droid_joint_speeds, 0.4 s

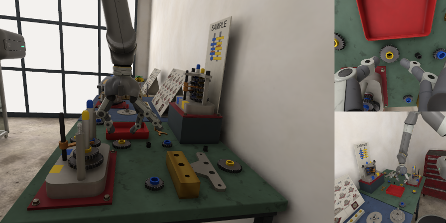R joints 7 41 -2 127 1 13 -2, 467 -65 67, 2 -1 -100, 97 -25 2, 48, tips 0 -37 176, 30 125 157, 0 35 178, -30 125 157. Torso joints 886. Base. Camera 356 -711 300, 37 89 -25, 93 -37 8

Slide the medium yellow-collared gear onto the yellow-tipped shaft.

[0.01, 0.05, 0.01, -0.02, 0.01, -0.04, 0.01, 0.68, 0.000, 0.000, 0.000, 0.000, 0.000, 0.000, 0.000, 0.000, 0.000, 0.000, 0.000, 0.000, 0.000, 0.000, 0.000, 0.000]
